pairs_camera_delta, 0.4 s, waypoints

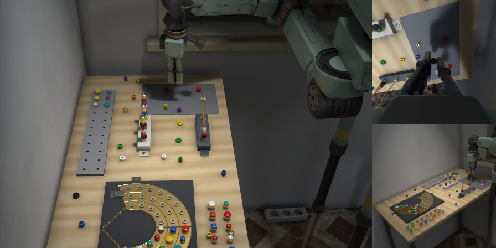R -30 -148 1458, -2 75 66, 18 -64 74, 12. Camera 1731, 2 -76 -65

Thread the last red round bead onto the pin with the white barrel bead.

position x=+33 y=+34 z=-96 rotation rx=-0.4 ry=-4.2 rz=-4.0 grip=-12
